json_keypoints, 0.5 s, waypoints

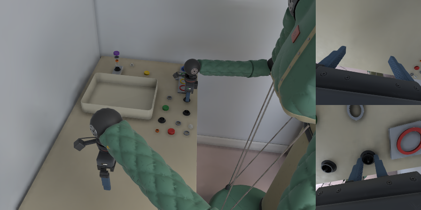R 471 -360 821, 0 0 -100, 0 -100 0, 29. L 716 369 1075, 0 0 -100, 0 -100 0, 110. Base. Camera 543 867 1803, 6 -75 -65, -99 -12 4
{"right": {"points": [470.3, -360.1, 940.6, 470.6, -335.5, 820.6, 470.7, -384.1, 820.5]}, "left": {"points": [716.2, 369.4, 1194.9, 716.0, 304.1, 1075.1, 716.0, 434.1, 1074.8]}, "base": [0.0, 0.0, 0.000]}

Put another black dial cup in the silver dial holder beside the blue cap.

{"right": {"points": [482.4, -416.4, 986.9, 479.0, -398.4, 867.1, 479.0, -433.4, 866.9]}, "left": {"points": [716.3, 369.2, 1195.0, 716.0, 304.2, 1075.0, 716.0, 434.2, 1075.0]}}
